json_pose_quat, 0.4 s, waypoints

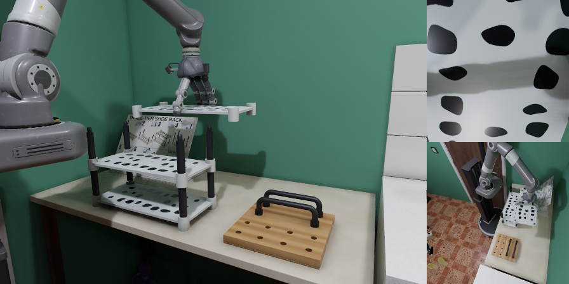R 555 -14 325, 1 0 -100, 94 34 1, 152, tips 0 -104 169, 30 101 171, 0 101 172, -30 101 172. Camera -94 -797 410, 67 71 -20, 72 -69 -2
{"arm": {"position": [0.555, -0.014, 0.325], "rotation": [0.005, 0.575, 0.818, 0.002], "gripper": 0.152, "thumb": [0.000, -0.104, 0.169], "index": [0.030, 0.101, 0.171], "middle": [0.000, 0.101, 0.172], "ring": [-0.030, 0.101, 0.172]}}

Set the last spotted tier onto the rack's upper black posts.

{"arm": {"position": [0.462, 0.016, 0.330], "rotation": [0.001, 0.589, 0.808, -0.001], "thumb": [0.000, -0.081, 0.179], "index": [0.030, 0.093, 0.174], "middle": [0.000, 0.087, 0.178], "ring": [-0.030, 0.087, 0.178]}}
